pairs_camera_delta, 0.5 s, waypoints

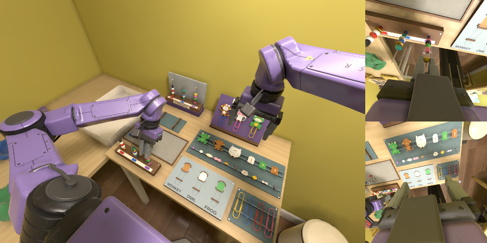R 198 18 481, 0 68 74, 85 39 -36, 94. L -145 122 620, -22 88 42, 86 38 -34, 15. Base. Camera 653, 0 -68 -74

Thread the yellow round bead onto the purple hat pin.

R: position x=+0 y=+0 z=+0 | L: position x=+0 y=+10 z=+11 rotation rx=+0.1 ry=+0.1 rz=+0.0 grip=-5 | base forward=+0 left=+0 turn_left=+0.0
